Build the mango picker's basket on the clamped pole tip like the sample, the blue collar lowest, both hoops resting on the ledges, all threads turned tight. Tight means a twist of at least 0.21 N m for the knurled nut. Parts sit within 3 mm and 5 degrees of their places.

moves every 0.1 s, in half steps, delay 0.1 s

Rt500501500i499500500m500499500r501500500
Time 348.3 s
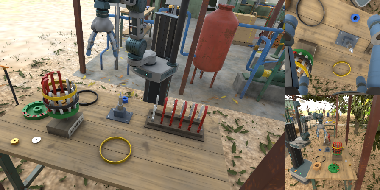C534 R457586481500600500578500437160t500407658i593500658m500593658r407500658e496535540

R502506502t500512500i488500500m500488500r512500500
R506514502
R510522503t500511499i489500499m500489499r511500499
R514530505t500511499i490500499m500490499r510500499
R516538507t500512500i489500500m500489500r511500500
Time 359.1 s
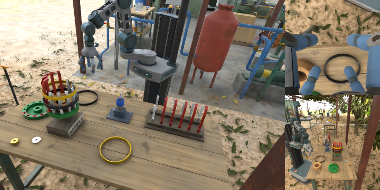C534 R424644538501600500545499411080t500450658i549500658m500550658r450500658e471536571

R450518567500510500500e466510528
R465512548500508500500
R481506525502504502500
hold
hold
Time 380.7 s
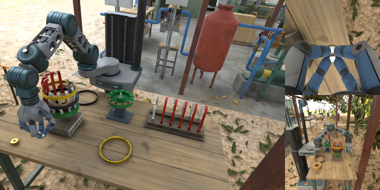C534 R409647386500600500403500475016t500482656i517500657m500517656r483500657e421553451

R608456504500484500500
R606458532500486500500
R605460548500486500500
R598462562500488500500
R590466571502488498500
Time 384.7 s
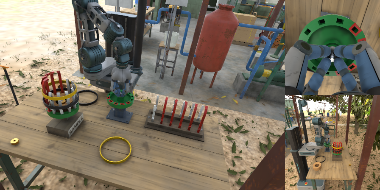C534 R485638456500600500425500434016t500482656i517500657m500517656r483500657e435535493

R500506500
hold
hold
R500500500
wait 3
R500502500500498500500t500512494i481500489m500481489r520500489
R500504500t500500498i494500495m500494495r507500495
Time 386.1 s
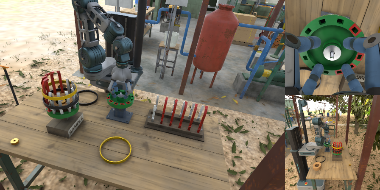C534 R485636456500600500426500432070t500454657i544500657m500544657r455500658e434535494

R488448473500486500500r498500500
R475464443502470500500
R459478416500456500500
R448490397500448500500e520496463
R444498391500444502500
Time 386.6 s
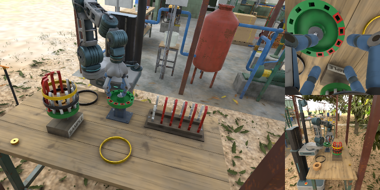C534 R478625442501600500446500416078t500451658i549500657m500549657r451500658e434535495

R440504391498442502500
R440506391498442500500
R436508394498442500500
R432512396498442500500
R430514398498442500500
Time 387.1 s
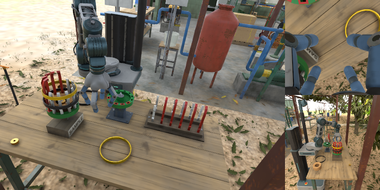C534 R461626413500600501497501400078t500451658i549500657m500549657r451500658e438537479

R424516402498442500500
R419520409496442500500
R413522415496440500500
R405526425498438502500
R398532436498438502500
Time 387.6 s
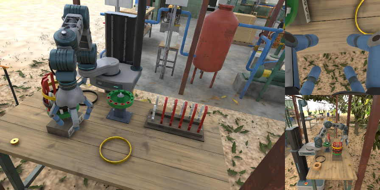C534 R440631389501600501550500413078t500451658i549500657m500549657r451500658e434546459

R393536454498438500500
R388540473498436500500
R385544495498438500500
R386546509498440502500
R389546523498442502500
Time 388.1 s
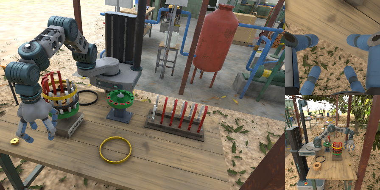C534 R410642381501600501589500455078t500451658i549500657m500549657r451500658e422557449

R392548532498444500500e437526518
R394548538498446500500
R394548542498448500500
R402548540500450502500
R412546537500454502500
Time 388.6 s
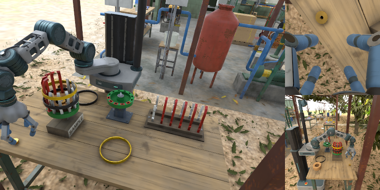C534 R381654390500600500600499504078t500451658i549500657m500549657r451500658e406564453

R430536532500464500500
R451524523498476500500
R477512511498488502500
R494504502500496502500
hold
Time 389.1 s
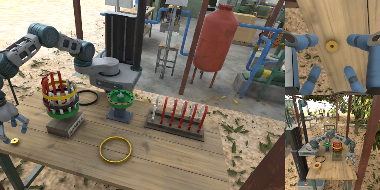C534 R367662396500600500596500528078t500451658i549500657m500549657r451500658e396568455

hold
R500514500t500506500i494500500m500494500r506500500
R502532498t500512500i488500500m500488500r512500500
R502546498t500512500i488500500m500488500r512500500
R502550498t500512500i488500500m500488500r512500500
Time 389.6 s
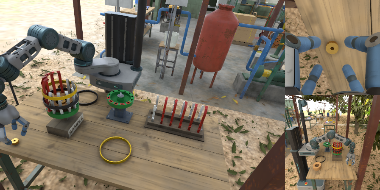C534 R368666395500600500596500528062t500460658i541500657m500541657r458500658e396570454

R502544500t500512500i488500500m500488500r512500500
R500536498t500512500i488500500m500488500r512500500
R500520500t500512500i488500500m500488500r512500500
Rt500506500i488500500m500488500r512500500
Rt500500499i495500500m500498500r506500500
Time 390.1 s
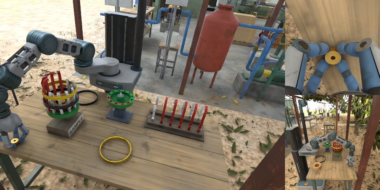C534 R368675395500600500596500528028t500477658i525500658m500525658r476500658e396575451

Rt500504498i496500498m500495498r504500498
Rt500510496i489500494m500489494r510500494
Rt500514495i482500491m500482491r517500491
R500496500t500513494i481500490m500480490r518500490
R500474500
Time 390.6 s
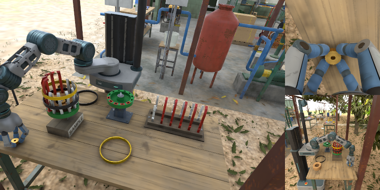C534 R368675395500600500596500528026t500479657i523500658m500523658r478500657e396575452

R500448500r517500491
R502430500
R510424497500496500500
R539434490500486498500e521468513
R573448482502474498500e534474506
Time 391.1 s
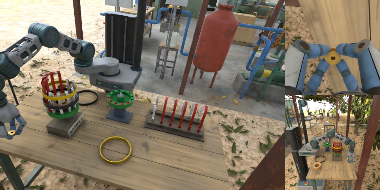C534 R369660395500600500595501530025t500479657i523500657m500523658r478500657e397568455

R599458476502464500500
R615462475500458500500
R623462479500456500500
R625464483500456500500
R626466489500456500500
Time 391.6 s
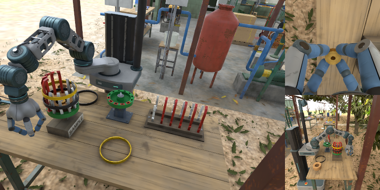C534 R398649389500600500579500562025t500479657i523500657m500523658r478500657e410560456

R626466497500456498500
R623466509502458498500
R621466521502460500500
R616464537500462500500
R611464552500464498500e535472546
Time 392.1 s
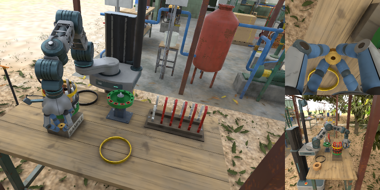C534 R431640392499600500549500587025t500479657i523500657m500523658r478500657e426552459

R602464568500468498500
R595464581502470498500
R585464591502474500500
R576468598502478500500
R570472604502480498500
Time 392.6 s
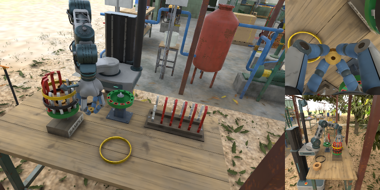C534 R457631412499600500523501597025t500479657i523500657m500523658r478500657e433543475

R566476608502480498500
R565482610502480500500
R567488610502482500500
R566502604502482500500
R562512595502484500500
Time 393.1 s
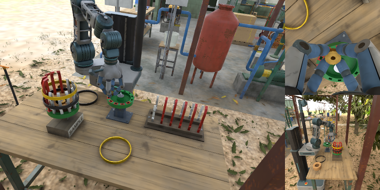C534 R475626442500600499504501600025t500479657i523500657m500523658r478500657e432536493

R550518573502486500500
R537518548502490498500
R519512523
R506504508
Rt500511495m501480490r517500492
